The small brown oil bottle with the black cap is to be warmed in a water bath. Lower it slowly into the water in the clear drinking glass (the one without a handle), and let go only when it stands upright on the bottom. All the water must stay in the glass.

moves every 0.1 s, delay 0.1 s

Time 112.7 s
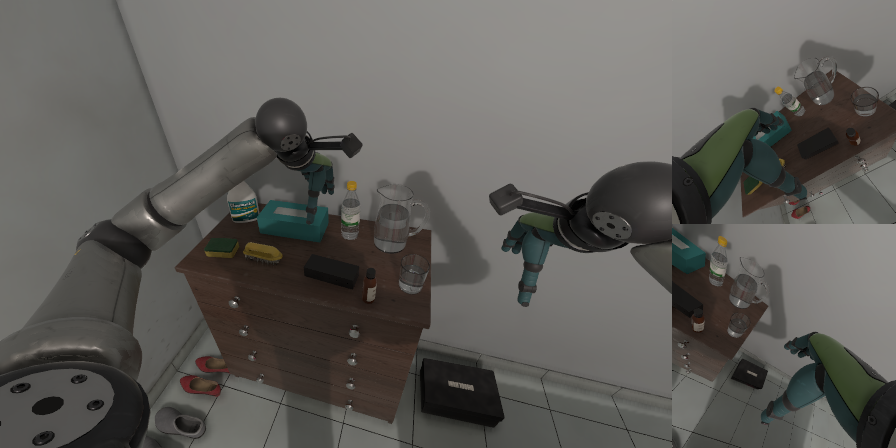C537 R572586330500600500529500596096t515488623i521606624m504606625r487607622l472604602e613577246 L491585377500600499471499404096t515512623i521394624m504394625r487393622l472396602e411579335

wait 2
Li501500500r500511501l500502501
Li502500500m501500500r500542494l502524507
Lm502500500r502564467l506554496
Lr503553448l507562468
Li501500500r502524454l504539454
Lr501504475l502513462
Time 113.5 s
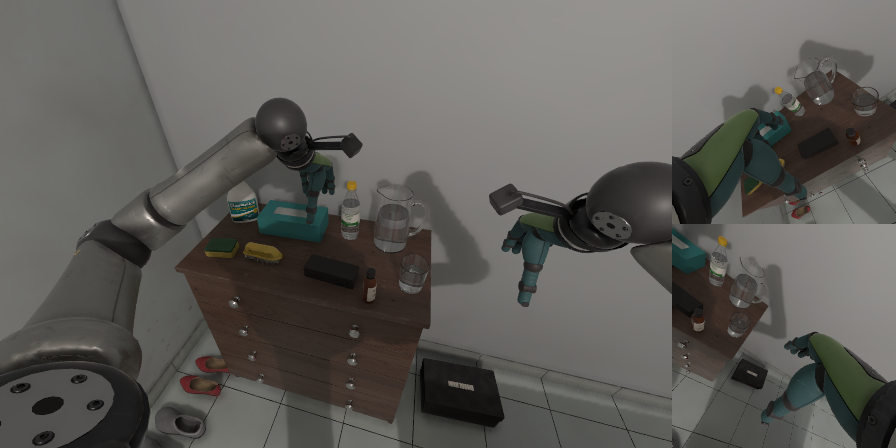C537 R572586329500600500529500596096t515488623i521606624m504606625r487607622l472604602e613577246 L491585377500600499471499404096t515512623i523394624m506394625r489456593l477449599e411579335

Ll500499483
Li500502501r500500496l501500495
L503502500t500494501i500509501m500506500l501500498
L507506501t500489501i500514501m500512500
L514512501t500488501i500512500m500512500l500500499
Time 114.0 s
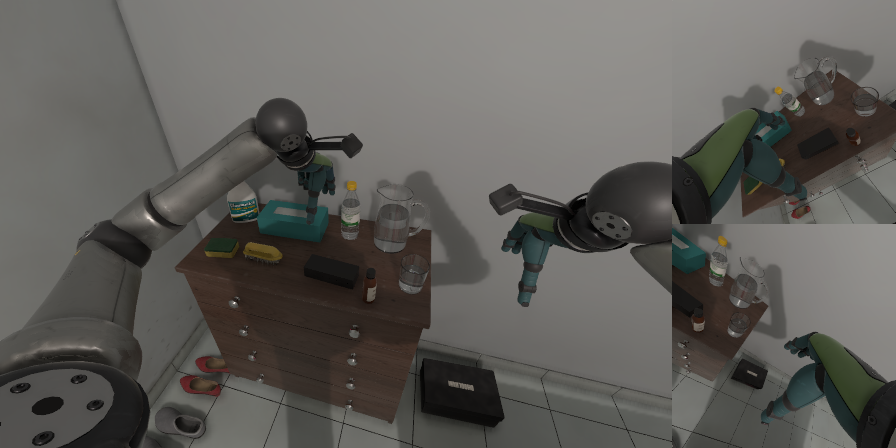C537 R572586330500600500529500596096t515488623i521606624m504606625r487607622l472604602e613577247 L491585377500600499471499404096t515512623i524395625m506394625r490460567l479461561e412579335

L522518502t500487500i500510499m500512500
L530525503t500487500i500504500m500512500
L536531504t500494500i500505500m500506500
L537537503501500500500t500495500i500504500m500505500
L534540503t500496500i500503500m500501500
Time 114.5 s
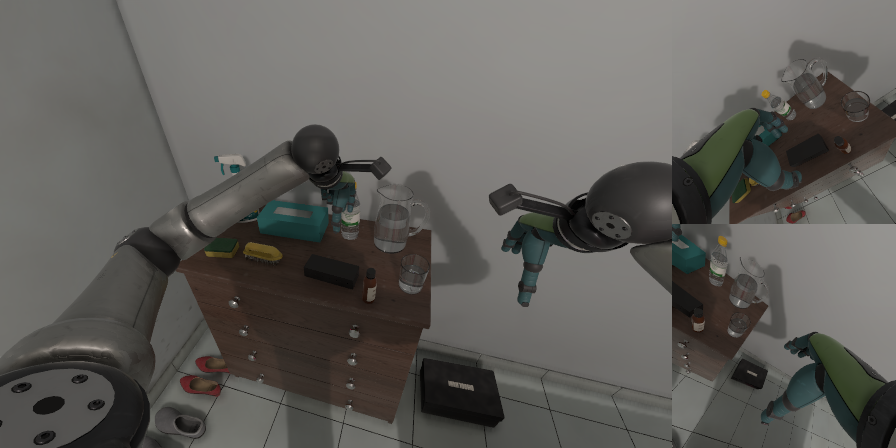C537 R571586329500600500529500596096t515488623i521606624m504606625r487607622l472604602e613577247 L505597378500600499470499404064t515492624i523413625m506414625r490460566l479461560e422586338

L530543503t500487499i500505500m500505499r500500498l500500498
L526545502t500497500i500502500m500502500r501500500l501500500
L520544501t500502500i500501500r500500501
L512539501i500499500l500500501
L505529501
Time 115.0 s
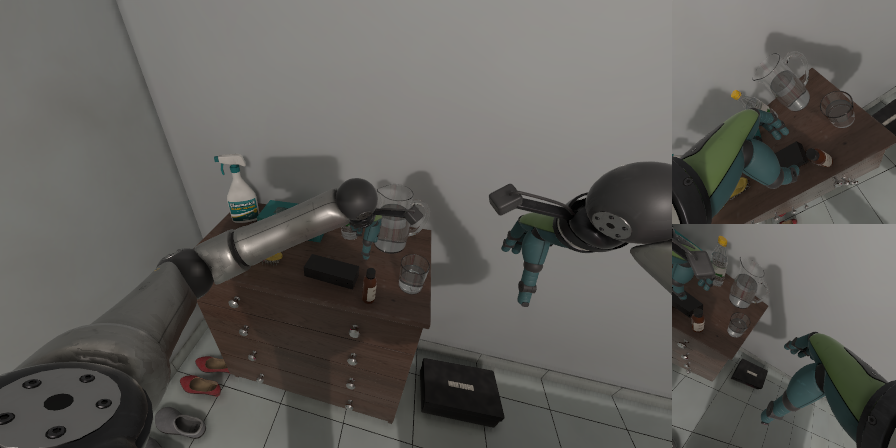C537 R571586329500600500529500596096t515488623i521606624m504606625r487607622l472604602e613577246 L521621379500600499470499404054t515486624i523418625m506417625r491460566l479461559e433597336

L502519500e497504497
L501510500
L500504500
hold
hold
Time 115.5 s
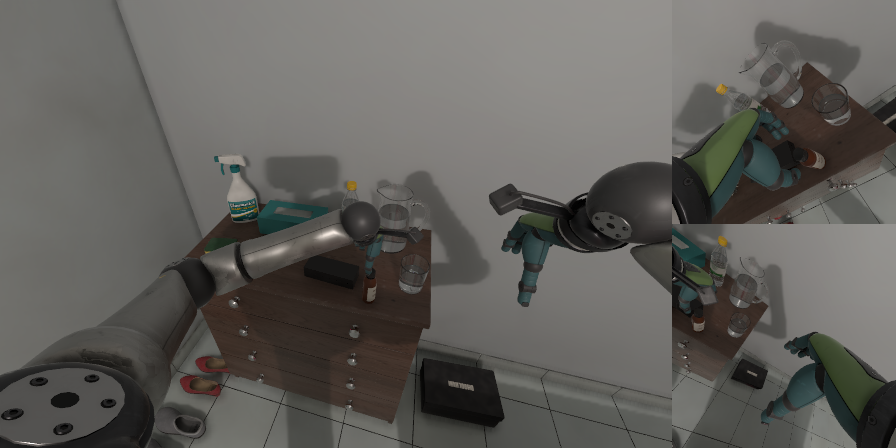C537 R572586330500600500529500596096t515488623i521606624m504606625r487607622l472604602e613577246 L522630379500600500471500404058t515489624i523417625m506417625r490460566l478461560e433600335

Lt500499500i500501500
L500502500t500494500i500505500m501505500
L500505500
L500510500i500505500m500505500
L500514500t500496500i500505500m500505500
L500516500501500500500t500496500i500505500m500505500
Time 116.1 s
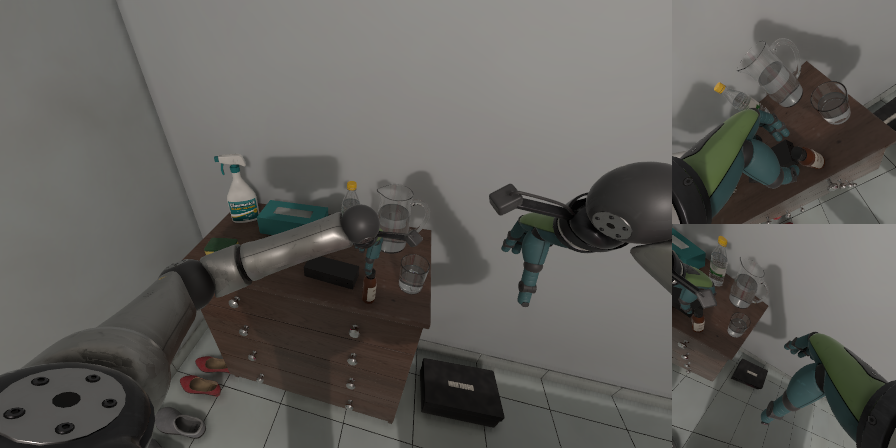C537 R572586329500600500529500596096t515488623i521606624m504606625r487607622l472604602e613577246 L522632379500600500471500404049t515485624i523421625m507421625r490460566l478461560e433601334

L500515500i500505500m500505500
L500512500t500496500i500505500m500505500
L500508500t500496500i500505500m500505500
L500504500t500496500i500505500m500505500
Lt500496500i500505500m500505500
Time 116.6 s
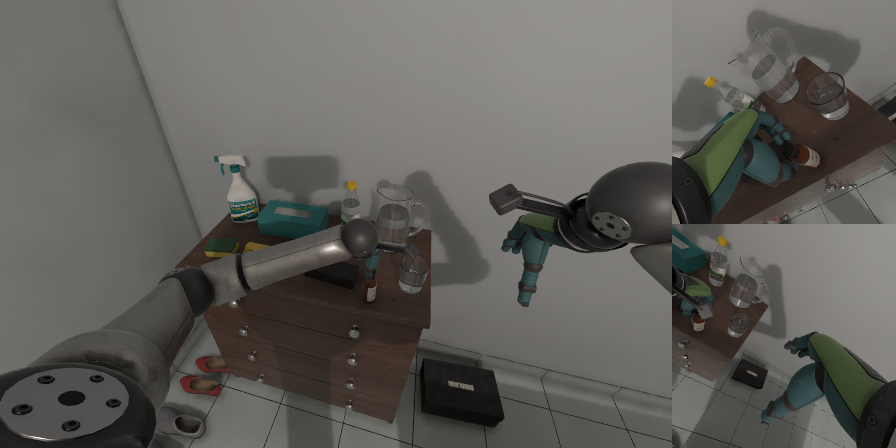C537 R572586329500600500529500596096t515488623i521606624m504606625r487607622l472604602e613577246 L522640379500600500471500404037t515480624i523429625m506428625r490460566l478461560e432604332

Lt500496500i500505500m500505500
Lt500496500i500505500m500505500
Lt500496500i500505500m500505500
Lt500496500i500505500m500505500
Lt500495500i500505500m500505500
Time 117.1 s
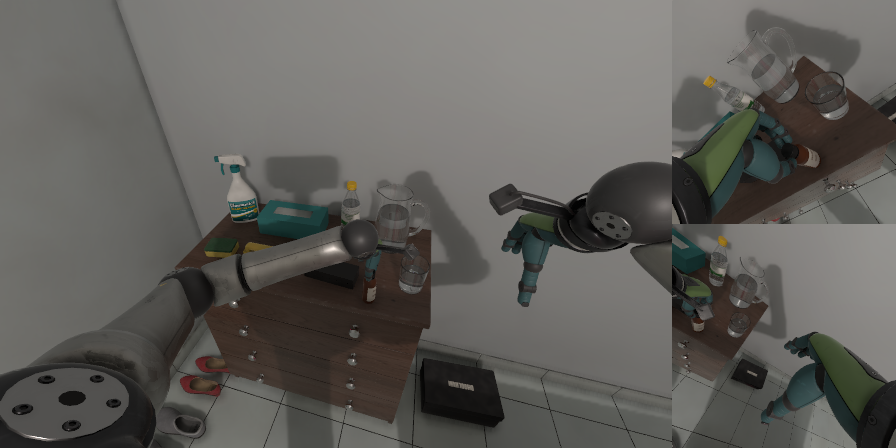C537 R571586329500600500529500596096t515488623i521606624m504606625r487607622l472604602e613577246 L522640379500600501471500404022t515473624i523437625m506437625r490460566l478461560e432604332

Lt499500500i500501500m500505500
Lm500506500
Lt500492498i499505498m500503498r500500499l501500499
Lt501484496i499507498m500504497r500500497l501500497
Lt501486497i499506499m500502498
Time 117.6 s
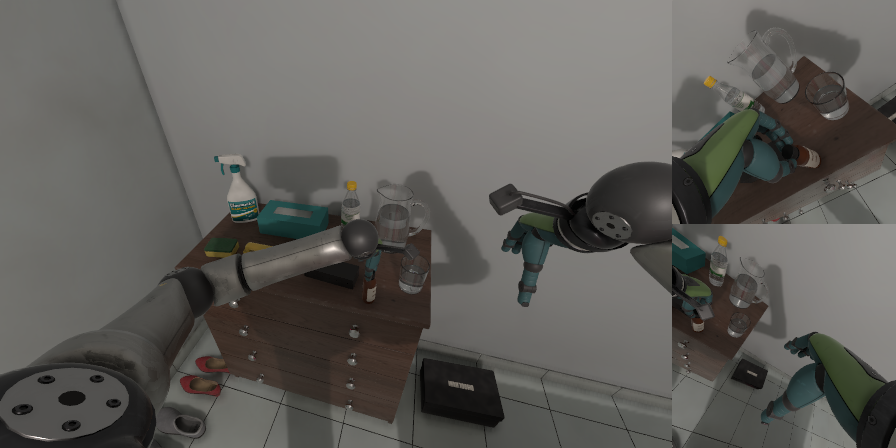C537 R571586330500600500529500596096t515488623i521606624m504606625r487607622l472604602e613577247 L522640379500600501471500404018t515474625i524439626m507442626r490460566l478461560e432604332

Lt502487497i499506498m499504498r500500497
L500499500t502487497i499508498m499506498r500500497l501499497
L500495500i499508497m499506497
L500490500r500500497
L500484500r500500497l500500498
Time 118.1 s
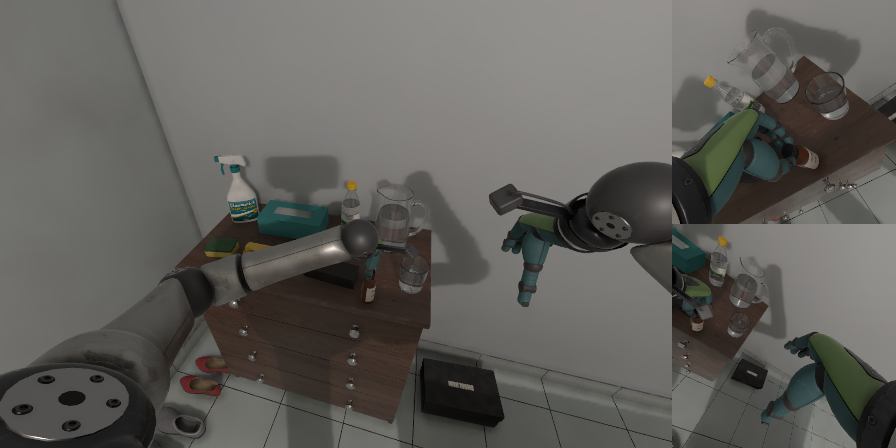C537 R571586329500600500529500596096t515488623i521606624m504606625r487607622l472604602e613577246 L522639379500600500471500404016t515471624i524439626m506441625r490460561l479460555e432603333

L500477500
L500469500t502485496r500499497l500500498
L501462500t502484495i498509497m500506498l500499498
L505457502t502482494m500506497e510483511
L512455504499500499500i498510496r500499499
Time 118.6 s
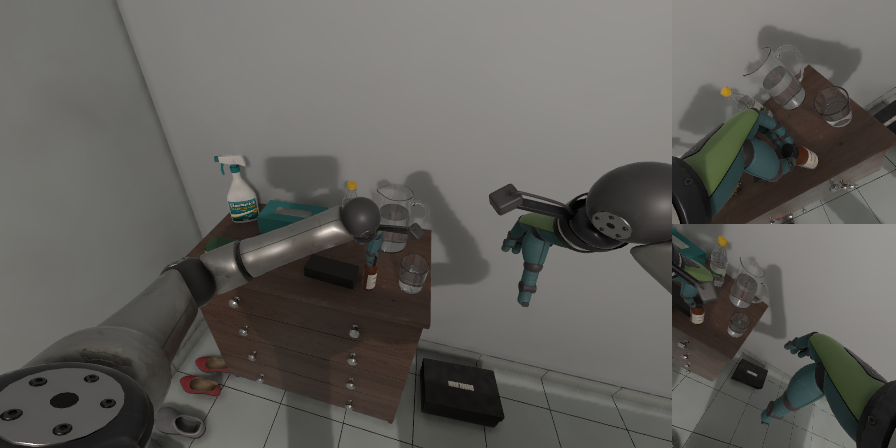C537 R571586329500600500529500596096t515488623i521606624m504606625r487607622l472604602e613577246 L522625379500600501471501404016t515471624i524440625m506441625r490459558l479460552e434599335

L523460508m500507497l500499499
L534469513r499499499
L542482516
L544493516
L541501515t503483495r500498499
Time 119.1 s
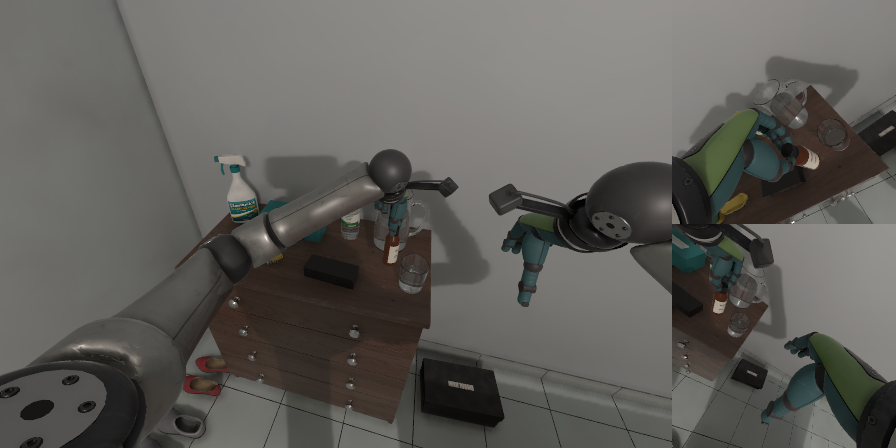C537 R571586329500600500529500596096t515488623i521606624m504606625r487607622l472604602e613577246 L534607384501600500470500404015t515470624i524439625m506441625r490458556l478458551e452591342

L535505513
L526510510
L518513507
L510512505
L504509502500500500500
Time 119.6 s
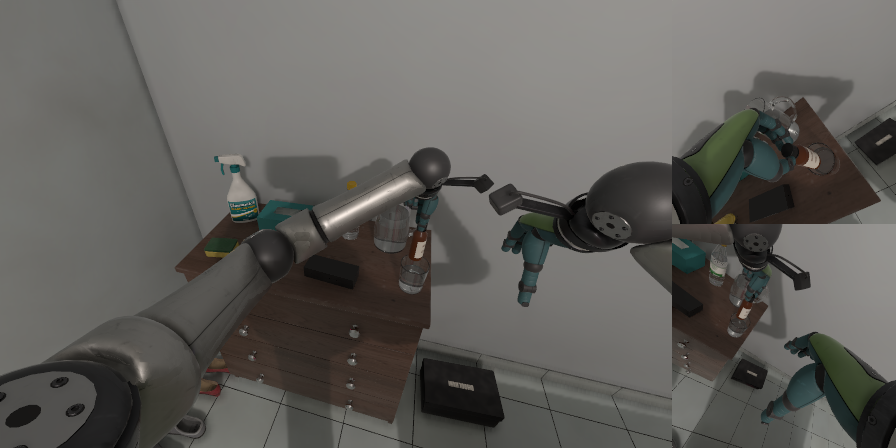C537 R571586330500600500529500596096t515488623i521606624m504606625r487607622l472604602e613577247 L554610391500600500471500404015t515470624i524439625m506441625r490457556l478458551e469589341

L501505500
hold
hold
hold
hold
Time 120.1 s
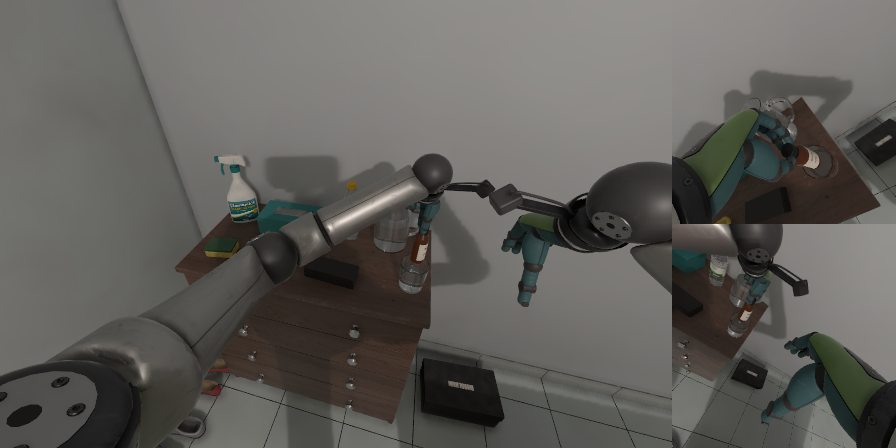C537 R571586330500600500529500596096t515488623i521606624m504606625r487607622l472604602e613577246 L555612391500600500470500404015t515470624i524439625m506441625r490457556l478458551e470590340

L500501500
L500503500
L500505500
L500505501
L500505501
L500505500
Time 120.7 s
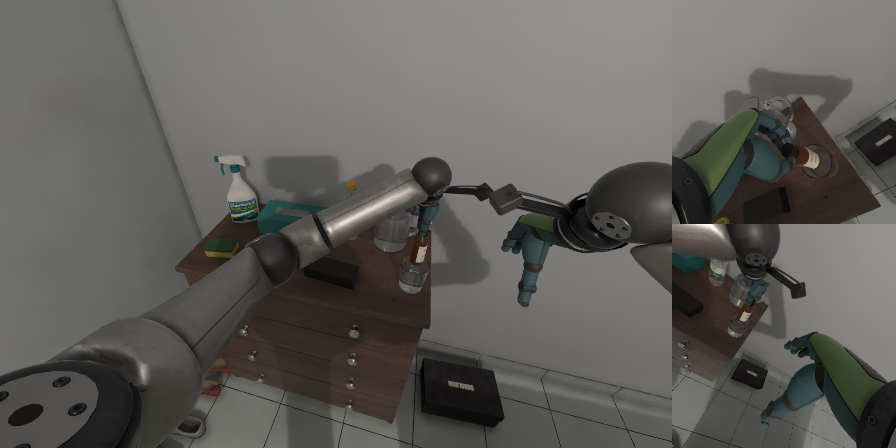C537 R572586329500600500529500596096t515488623i521606624m504606625r487607622l472604602e613577246 L555614392500600500471500404015t515470624i524439625m506441625r490457556l478458551e470591340

L500505500
L500506500e497500501
L500506500
L499505500
L500505500t503483495i497512496
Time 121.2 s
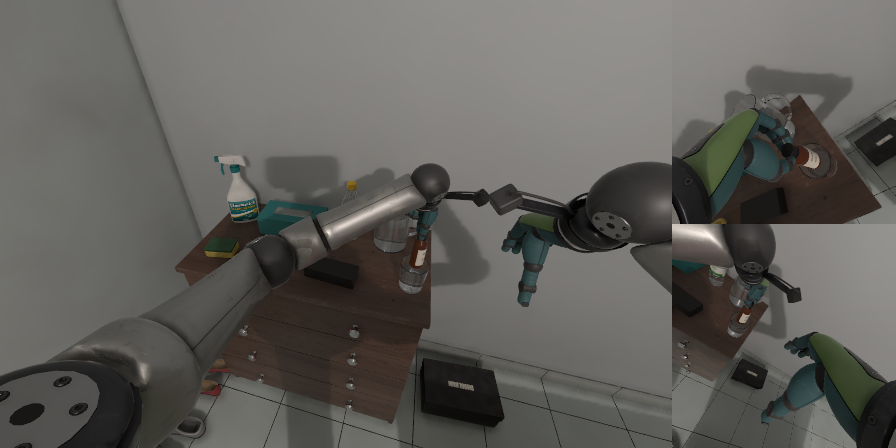C537 R571586330500600500529500596096t515488623i521606624m504606625r487607622l472604602e613577246 L555617392500600500471500404015t515470624i524439625m506441625r490457556l478458551e469591340

L500505500
L500506500
L500506500
L500505500
L500505500
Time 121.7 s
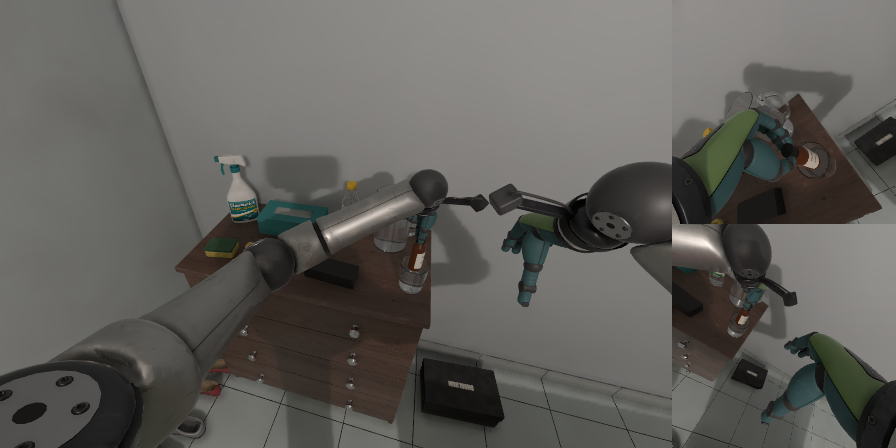C537 R571586330500600500529500596096t515488623i521606624m504606625r487607622l472604602e613577246 L555621392500600500471500404016t516471624i523439625m506441625r490457556l478458551e469593339

L500505500
L500505500
L500505500
L500506500
L500506500
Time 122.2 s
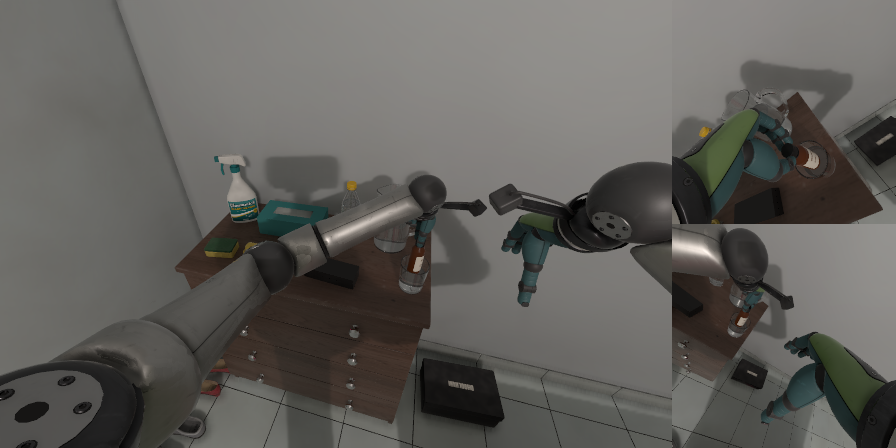C537 R571586329500600500529500596096t515488623i521606624m504606625r487607622l472604602e613577246 L555623392500600500471500404016t516471624i523439625m506441625r490457556l478458551e468594339

L500506500
L500505500
L500505500
L500505500
L500505500
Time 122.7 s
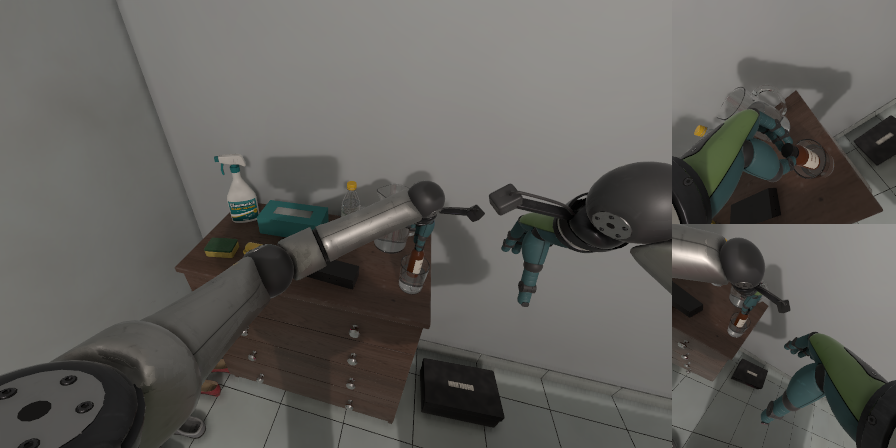C537 R572586329500600500529500596096t515488623i521606624m504606625r487607622l472604602e613577246 L555627392500600500471500404016t516471624i523439625m506441625r490457556l478458551e468595338

L500505500
L500506500
L500506500
L500506500
L500505500
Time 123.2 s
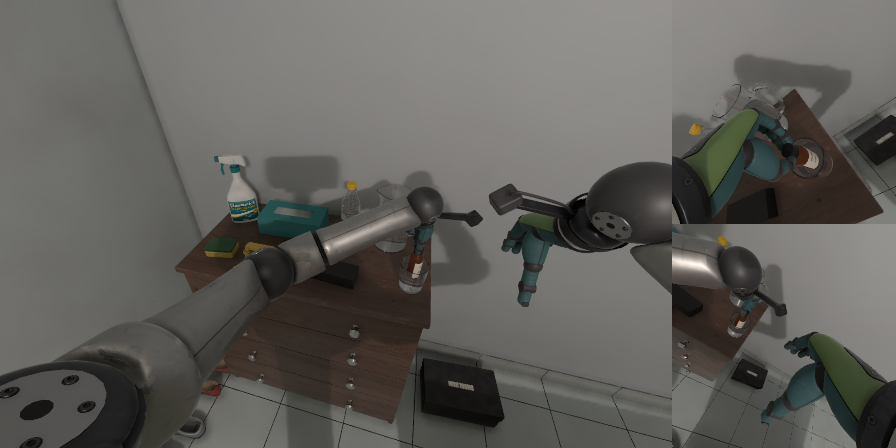C537 R572586330500600500529500596096t515488623i521606624m504606625r487607622l472604602e613577246 L555630392500600500470500404016t516471624i523439625m506441625r490457556l478458551e468597338

L500505500t501483495m500506497
L500505500
L500505500
L500505500
L500506500
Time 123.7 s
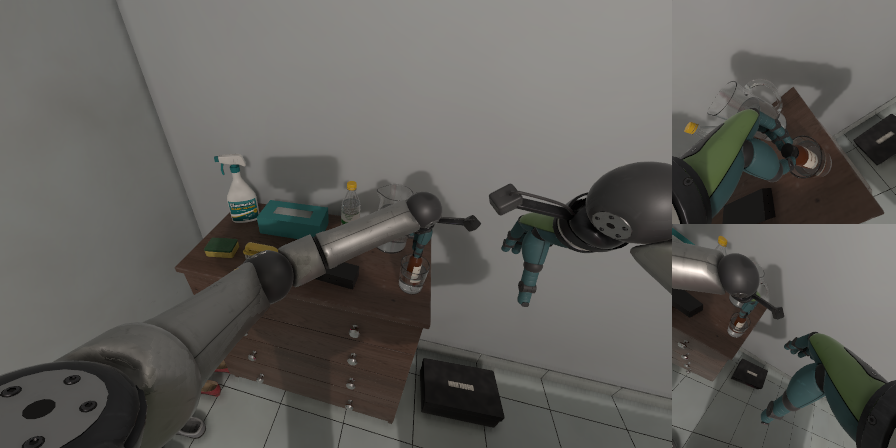C537 R571586329500600500529500596096t515488623i521606624m504606625r487607622l472604602e613577246 L555633392500600500471500404016t515471624i523440625m506441625r490457556l478458551e468598337

L500506500
L500504500
L500503500t502487496i499509497m500504498
L500503500t502488497m500504499
L500503500
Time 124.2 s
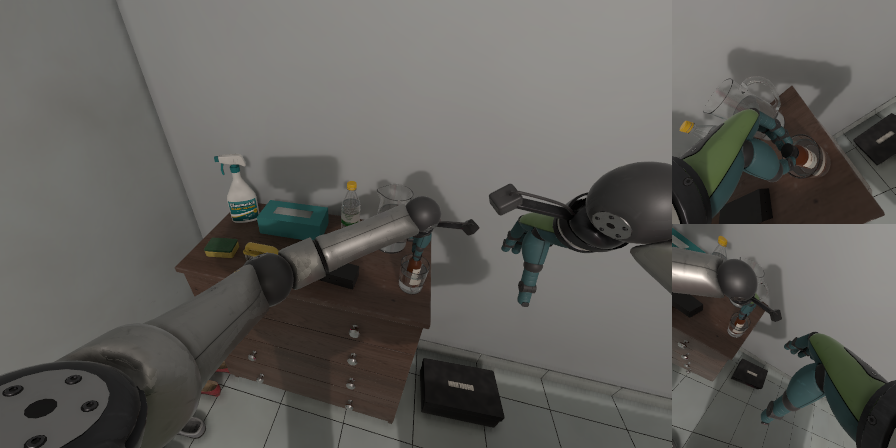C537 R572586329500600500529500596096t515488623i521606624m504606625r487607622l472604602e613577246 L555635392500600500471500404016t515471624i523440625m506441625r490457556l478458551e468599336

L500502500
L500503500
L500503500
L500503500
L500502500
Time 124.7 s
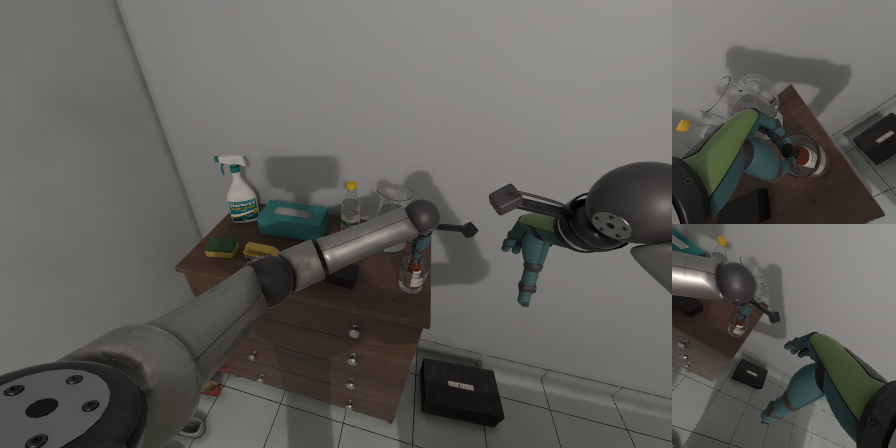C537 R572586330500600500529500596096t515488623i521606624m504606625r487607622l472604602e613577246 L555637392500600500471500404016t515471624i524440625m507441625r490457556l478458551e468600336

L500503500
L500500500t502486496m500505498
Li498509497
hold
hold
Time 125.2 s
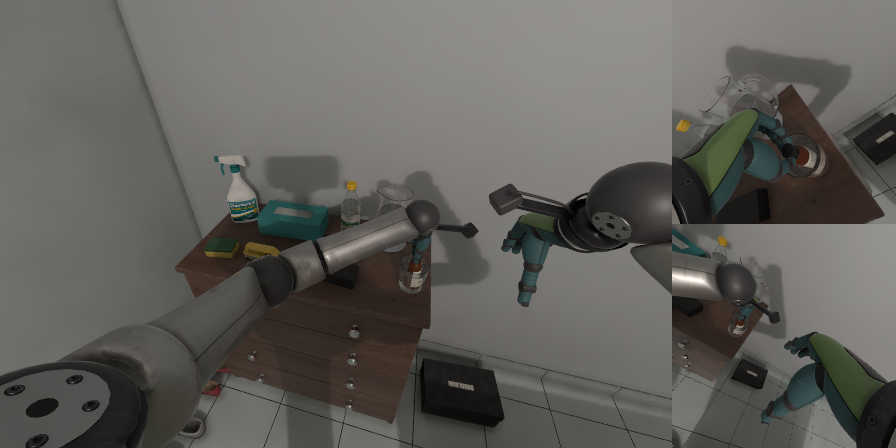C537 R572586330500600500529500596096t515488623i521606624m504606625r487607622l472604602e613577247 L555637392500600500471500404016t515471624i524440625m507441625r490457556l478458551e468600336

hold
hold
Lt501492498i499505499m500503499
Lt500499500i500501500m500501500
Lt500501500i500499500m500499500
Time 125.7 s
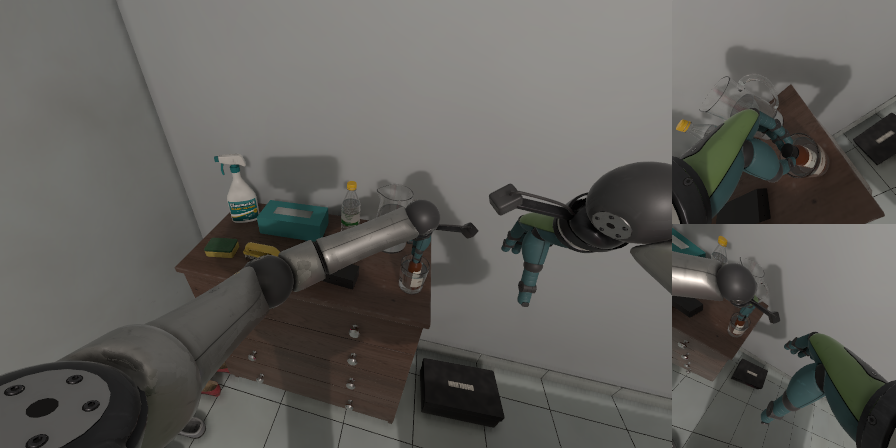C537 R572586330500600500529500596096t515488623i521606624m504606625r487607622l472604602e613577247 L555637392500600500471500404016t515471624i524440625m507441625r490457556l478458551e468600336

Lt500501500i500498500m500498500
Lt500502500i500498500m500497500
Lt500502500i500497500m500497500
Lt500507500i500491500m500489500r500501502l500501501
Lt500510500i500488500m500486500r500502506l501502505
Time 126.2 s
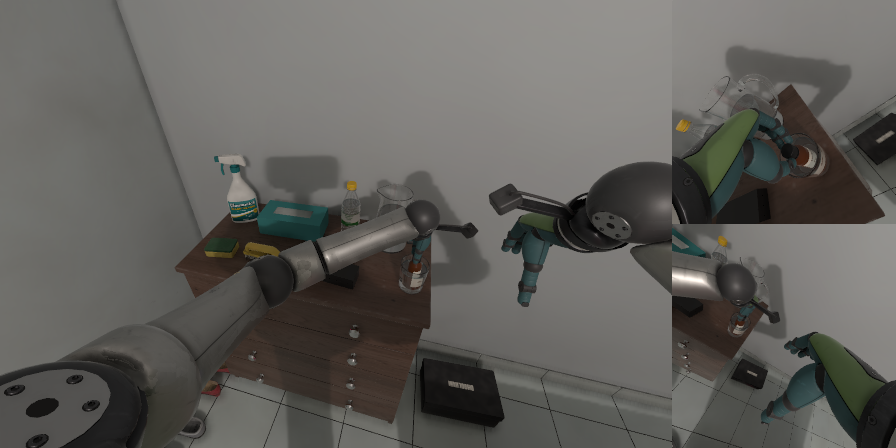C537 R572586330500600500529500596096t515488623i521606624m504606625r487607622l472604602e613577247 L555637392500600500471500404022t515474625i524437626m507438626r490457556l478458551e468600336

Lt500507500r500502504l500501504
Lt500503500r500503504l500501503
Lm499499500r500502504l500500502
hold
L500498500
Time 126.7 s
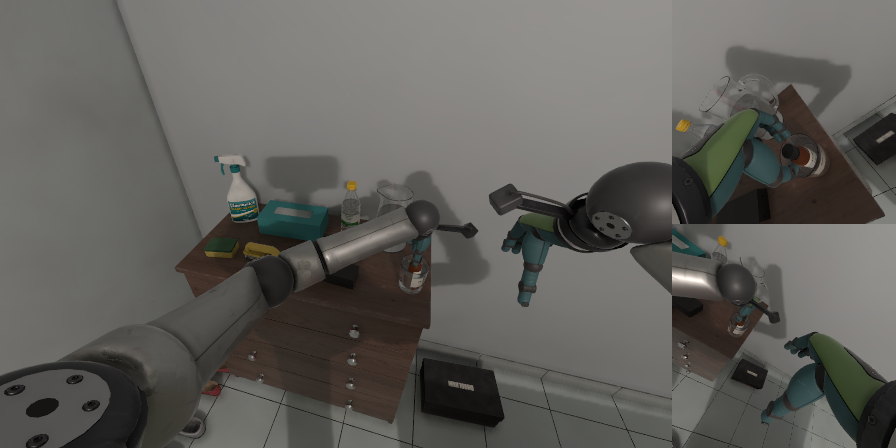C537 R572586329500600500529500596096t515488623i521606624m504606625r487607622l472604602e613577246 L555637392500600500471500404043t515482625i524425626m507424626r490460562l478460555e468600336

L500493500r500500502l500500502
L500486500
L500478500
L499469499r500499501l501500501
L497461496l501500501
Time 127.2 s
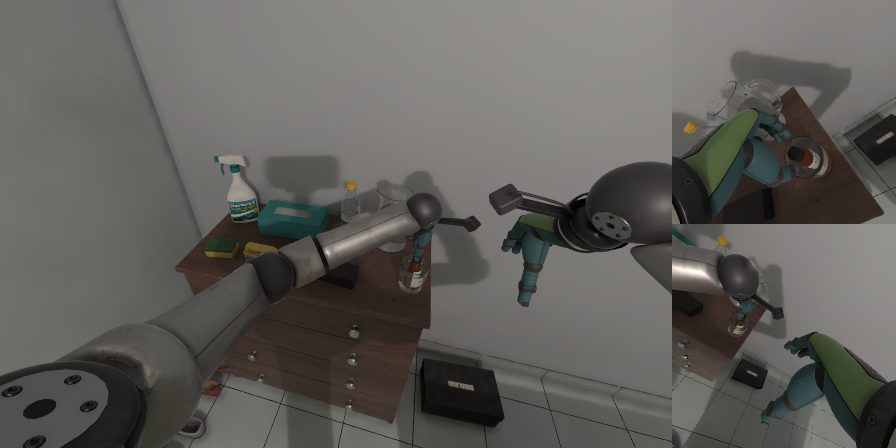C537 R572586330500600500529500596096t515488623i521606624m504606625r487607622l472604602e613577246 L555631392500600500471500404043t515482625i524425626m506425626r490461565l478460558e468598337

L493457491
L488459485l500501501
L485466480
L485475480e486493505
L487484483
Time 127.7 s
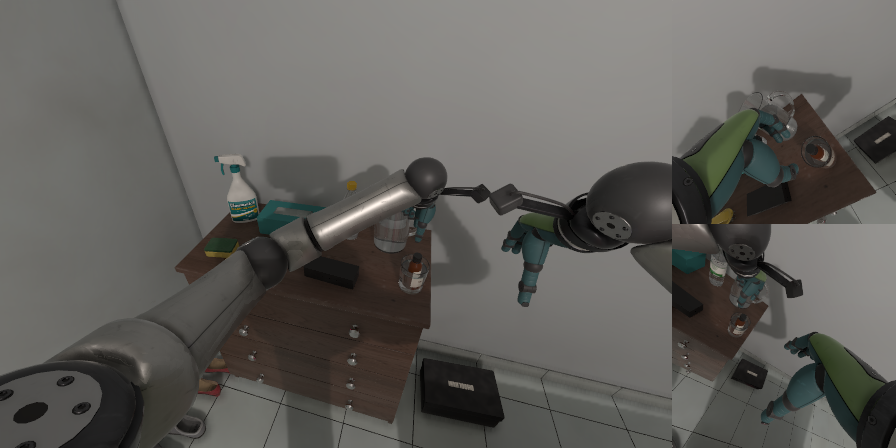C537 R572586330500600500529500596096t515488623i521606624m504606625r487607622l472604602e613577246 L550610385501600500471500404043t515482625i524425626m506425626r490460566l479461559e465592340

L491491488
L495495493
L498498497
hold
hold
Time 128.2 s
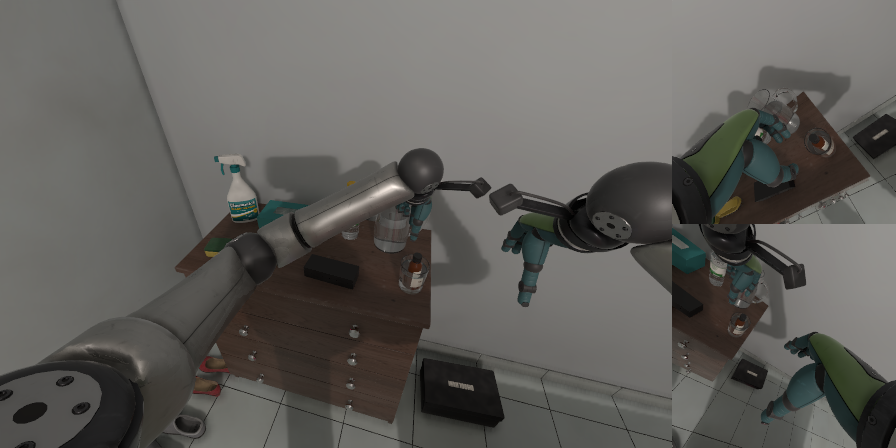C537 R571586330500600500529500596096t515488623i521606624m504606625r487607622l472604602e613577246 L546605380500600500471500404043t515482625i524425626m506425626r490460566l478461559e461591341

hold
hold
hold
hold
hold
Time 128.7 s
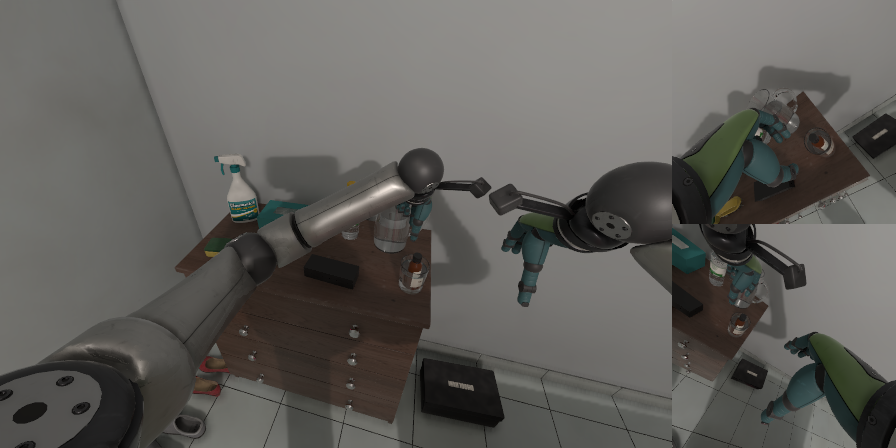C537 R572586329500600500529500596096t515488623i521606624m504606625r487607622l472604602e613577246 L546605380500600500470500404043t515482625i524425626m506425626r490460566l478461559e461591341

hold
hold
hold
hold
hold
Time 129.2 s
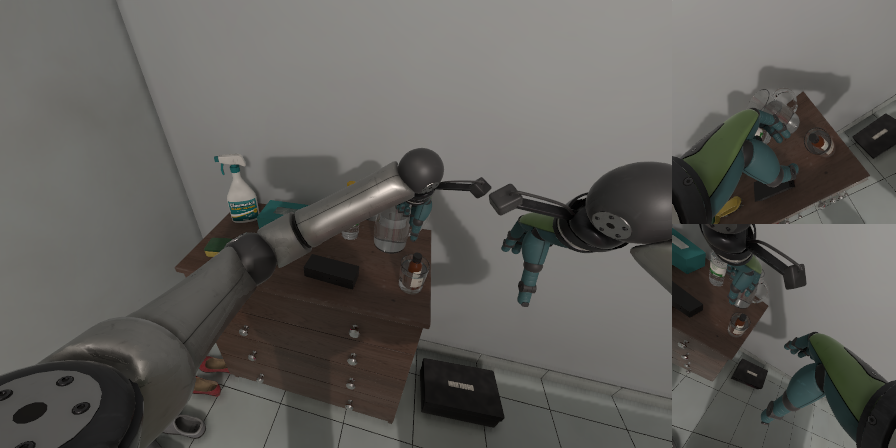C537 R571586329500600500529500596096t515488623i521606624m504606625r487607622l472604602e613577246 L546605380500600500470500404043t515482625i524425626m506425626r490460566l478461559e461591341

done
